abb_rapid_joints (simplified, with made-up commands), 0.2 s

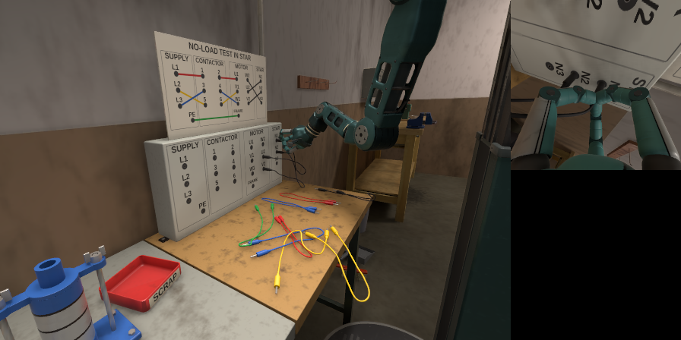R joints 41 10 99 26 -80 -16, 548 -266 213, 94 -25 -25, 16 -33 93, 0, tips 0 -7 135, 5 3 135, -6 3 135. Torso joints 743. Base. Camera 46 667 381, 55 -79 -27, -82 -57 -4
MoveAbsJ [41.5,9.8,98.7,25.6,-80.3,-15.5], v10, fine, tool0;
g_MoveTo 0.0;
Set_thumb [0.0,-6.6,135.0];
Set_index [4.9,2.8,135.3];
Set_middle [-5.7,3.3,135.0];
Set_torso [742.7];
Set_base [0.0,0.0,0.0];

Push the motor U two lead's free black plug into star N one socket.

MoveAbsJ [42.5,9.0,99.8,26.2,-81.0,-16.3], v30, fine, tool0;
Set_thumb [0.0,-12.1,133.9];
Set_index [7.4,3.9,132.2];
Set_middle [-7.2,4.3,131.9];
Set_base [0.3,0.0,0.0];
